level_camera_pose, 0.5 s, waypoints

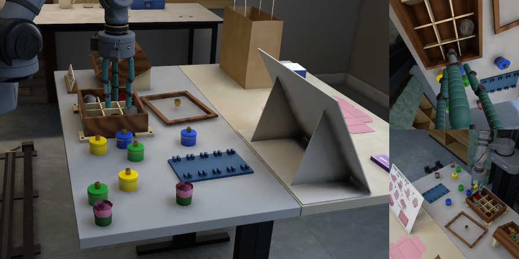R -196 524 1297, -1 100 1, 68 0 74, 50. Base. Camera 1435, 2 42 91, 100 -5 0
R451631574499600501568500574050 B500500500

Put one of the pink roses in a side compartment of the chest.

R477634531500600500578500562051
